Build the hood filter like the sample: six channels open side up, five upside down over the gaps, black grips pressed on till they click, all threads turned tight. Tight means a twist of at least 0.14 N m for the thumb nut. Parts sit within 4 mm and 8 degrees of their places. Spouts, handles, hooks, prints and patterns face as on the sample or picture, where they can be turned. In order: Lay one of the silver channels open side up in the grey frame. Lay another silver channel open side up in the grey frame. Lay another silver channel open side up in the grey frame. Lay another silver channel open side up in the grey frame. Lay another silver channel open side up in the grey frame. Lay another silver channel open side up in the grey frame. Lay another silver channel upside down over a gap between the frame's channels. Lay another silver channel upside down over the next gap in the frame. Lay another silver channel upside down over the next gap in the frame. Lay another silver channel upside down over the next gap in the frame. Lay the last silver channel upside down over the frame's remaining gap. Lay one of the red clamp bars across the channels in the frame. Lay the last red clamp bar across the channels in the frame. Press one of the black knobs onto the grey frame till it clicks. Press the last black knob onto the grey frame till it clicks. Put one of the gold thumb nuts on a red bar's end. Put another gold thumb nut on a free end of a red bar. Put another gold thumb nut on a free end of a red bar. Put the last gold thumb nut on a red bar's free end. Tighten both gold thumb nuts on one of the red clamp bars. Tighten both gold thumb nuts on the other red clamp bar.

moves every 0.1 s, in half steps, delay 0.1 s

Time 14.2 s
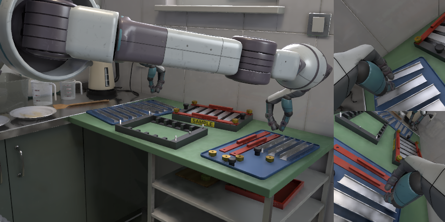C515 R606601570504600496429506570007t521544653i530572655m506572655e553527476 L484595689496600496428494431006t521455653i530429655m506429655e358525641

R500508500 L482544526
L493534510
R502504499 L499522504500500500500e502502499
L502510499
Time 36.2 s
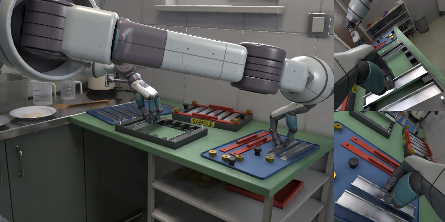C515 R607612556504600495430506571007t521544653i530571655m506572654e555530463 L483607600515598489423519561000t522451653i530434654m506433654e347539638

L505520496513500515500
L510524491519500522500
L510526493519500524500e559476510
L507518494515500517500
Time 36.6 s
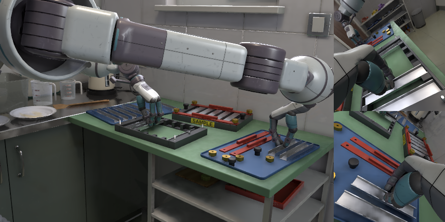C515 R606612556504600495430506571007t521544653i530571655m506572654e555530463 L484610600507600496422508562000t522451653i530434654m506433654e353537639

L502506499
hold
hold
hold
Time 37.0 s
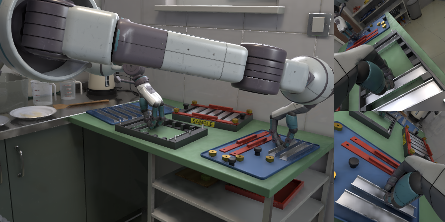C515 R607612556504600495430506571007t521544653i530571655m506572654e555530463 L484612600499600502422498562000t522451653i530434654m506433654e359534640

Rt500503500i500497500m500497500 Lt501492498i500505498m500503499
Rt500504500i500495500m500495500 Lt500499500i500501500m500501500
Lt500501500i500499500m500499500
Rt500504500i500495500m500495500
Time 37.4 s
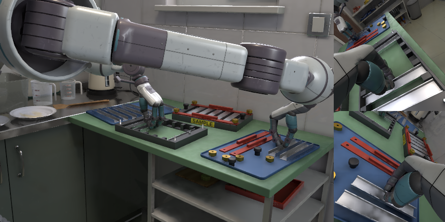C515 R607612556504600495430506571003t522546653i530569655m506569654e555530463 L484612600499600502422498562000t521451653i530433654m506433655e358534640

Rt500502499i500498499m500500499 Lt500501500i500499500m500499500
Rt501509497i500495498m500498499 Lt500501500i500499500m500498500
Rt502515494i500491496m500496497 Lt500503500i500497500m500497500
Rt502517494i500490496 Lt500504500
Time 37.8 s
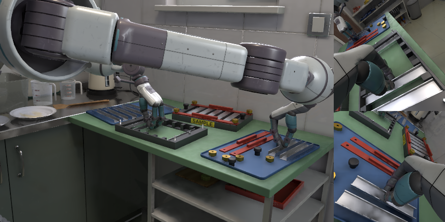C515 R606612556504600495430506571000t522548653i530567655m506567654e555530463 L484612600499600502422498562000t521452653i530431655m506431655e358534640

Ri499489496m500494498 Li500499500m500499500
Rm500495498
R500490500 L498492501
R500472500 L498474501t501503501
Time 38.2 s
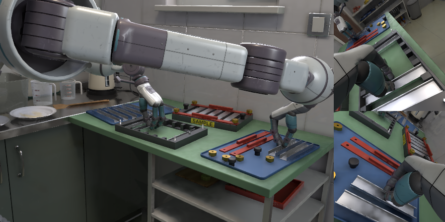C515 R607612556504600495430506571000t522549652i530566654m506567654e555530463 L484612600499600502422498562004t521454652i530430655m506429655e359534640

R500446500 L502448506500498500500t500501501i500499500m500499500
R498422501e506460484 L501428512500494500500
R481414505e508456475 L504424530498488501500
R452424513502498501500e508464460 L507432556498478501500
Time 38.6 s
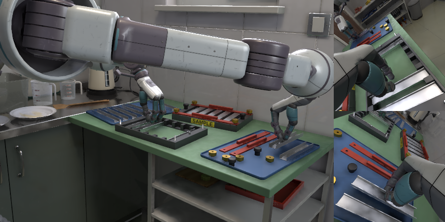C515 R607603556504600495430506571000t521549652i529566654m506567654e556526460 L484604601499600502421498561007t522456653i530429655m506428655e357531640

R420452520504496505500e503482451 L511454578499470502500
R401478526505496505500e504492453 L513474592501464502500
R390492531505496505500e501500460 L517486597501462502500
R386504530506496507500e499508465 L515498598501462502500
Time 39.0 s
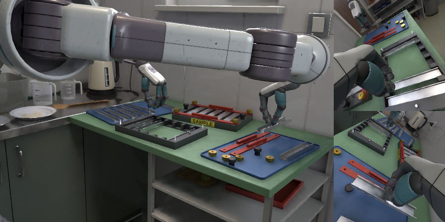C515 R593591560503600498428504570000t521549652i529566654m506567654e557521452 L486593615498600501411497545007t521456653i530429655m506428655e354525641

R386502530506496507500e499506475 L515500600500462500500
R388500529506496507500e499506482 L515500600500462500500
R386502530506496507500e499510488 L513502598501462502500
R386502532506496507500e500506492 L515500598502462501500
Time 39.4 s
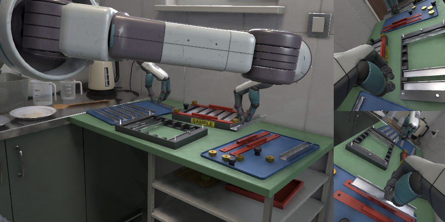C515 R570591566500600501426500568000t521549652i529566654m506567654e557521446 L489593634496600500402497520007t521456653i530429655m506428655e354524641

R386502532506496507500e499506498 L515500598502460501500
R386502530506496507500e499512504 L515504598502460501500
R386500532506496507500e498510509 L515498600502462501500
R388504529506496507500e499508513 L515502598502462501500
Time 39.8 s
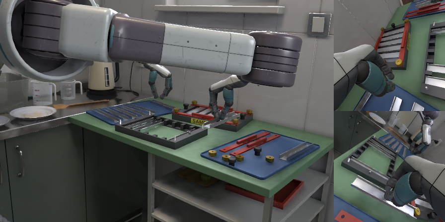C515 R547591572497600505425495566000t521549652i529566654m506567654e557522445 L492592654495600499400495492007t521456653i530429655m506428655e357523641

R388502531506496507500e500506515 L515502598502462501500
R388500529506496507500e500508521 L515504598502462501500
R388502529505496505500t501515495e499510525 L515508598502462501500
R392504530507496504500e498512530 L516512595502462499500
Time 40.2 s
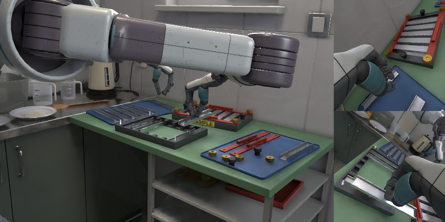C515 R524591578493599508423490563000t521549652i529566654m506567654e557524449 L495593674494600497406494467007t521456653i530429655m506428655e363522642

R411516525505496505500e497516528 L515526589502464501500
R446536515e495522520 L513542577502470501500
R475548507e495526512 L511550553502478501500
R494546502e496524501 L506546528
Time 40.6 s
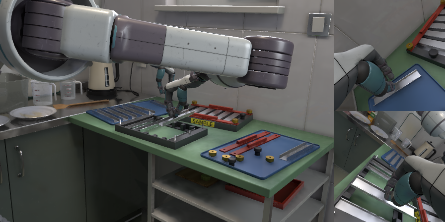C515 R506594582491599511422486561000t521549653i529566654m506567654e556526455 L497597692494600496417493445007t521456653i530429655m506428655e372524641

R499532498e498516499 L502534506
L498516501502500499500
R498500501502500499500
R498500501
